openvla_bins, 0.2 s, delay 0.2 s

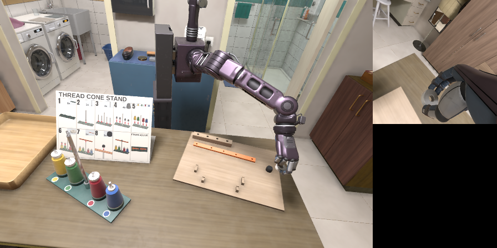R 320 144 648, -9 79 61, 9 62 -78, 25, tips 13 19 104, 21 57 105, 5 57 105, -9 36 47, -18 35 42. Base. Camera 1516, 7 -79 -61

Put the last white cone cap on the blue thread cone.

126 128 127 128 128 127 34 128 128 128 128 128 128 128 128 128 128 128 128 128 128 128 100 133 110
